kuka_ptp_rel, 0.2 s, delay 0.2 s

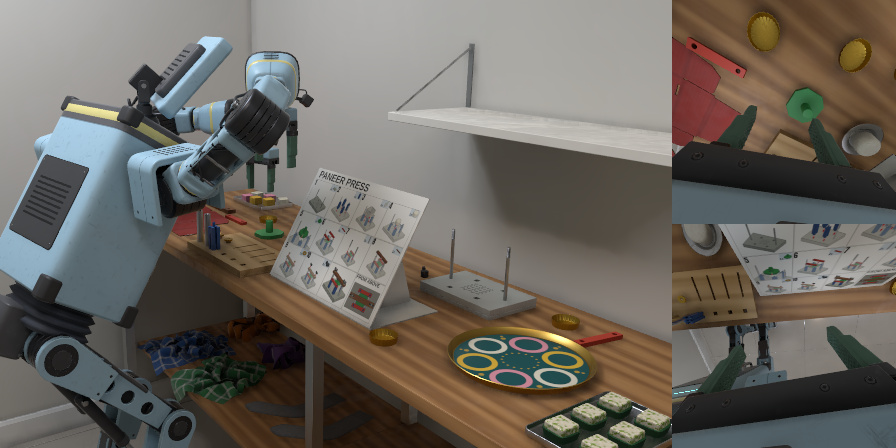R joints 37 120 37 125 -40 102 -131, 290 -320 315, 0 0 -100, 0 -100 0, 110. L joints 135 23 -94 80 103 -94 66, 575 112 142, -1 0 -100, 17 -99 0, 71. Torso joints 342. Base. Camera -755 -1643 603, 66 70 -25, 73 -68 2

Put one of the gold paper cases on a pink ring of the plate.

R: PTP_REL {A1 0.01, A2 -0.06, A3 -0.03, A4 -0.01, A5 -0.04, A6 0.03, A7 -0.03}
L: PTP_REL {A1 -3.44, A2 -1.84, A3 -0.76, A4 -9.36, A5 -2.14, A6 1.52, A7 -5.26}
